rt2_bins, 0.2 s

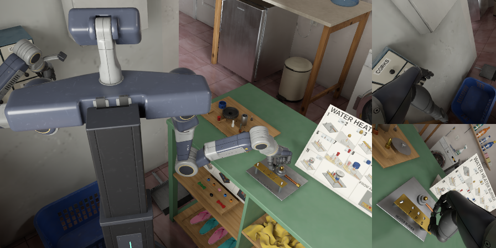R 46 -593 99, -20 -14 -97, 54 -84 1, 3, tips 17 33 107, 19 58 108, 7 44 65, -10 42 58, -22 41 52. L 402 259 339, 0 0 -100, -100 0 0, 96, tips 15 12 123, 21 -106 124, 4 -106 125, -13 -107 122, -28 -102 104. Base. Camera -824 -51 1102, 76 -15 -64, -17 -98 2

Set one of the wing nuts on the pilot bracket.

0 104 122 121 129 129 132 255 128 128 128 128 128 128 128 128 128 128 128 128 128 128 128 128 128 128 128 128 128 0 128 128 128 128 128 128 128 128 128 128 128 128 128 128 128 128 128 128
